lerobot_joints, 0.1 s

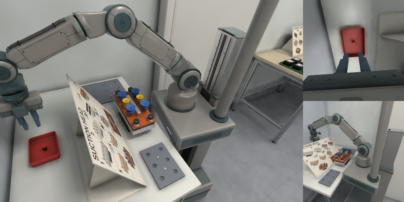R joints 3 46 16 66 -12 69 94, 692 68 152, 0 0 -100, -99 -17 0, 26. Torso joints 526. Base. Camera 465 589 621, -30 -72 -63, -94 33 7
{"j1.pos": 2.6, "j2.pos": 45.9, "j3.pos": 16.4, "j4.pos": 66.3, "j5.pos": -12.5, "j6.pos": 69.3, "j7.pos": 93.9, "grip.pos": 24, "t1.pos": 525.5, "forward.pos": 0.0, "left.pos": 0.0, "turn_left.pos": 0.0}

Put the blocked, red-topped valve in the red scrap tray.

{"done": true}
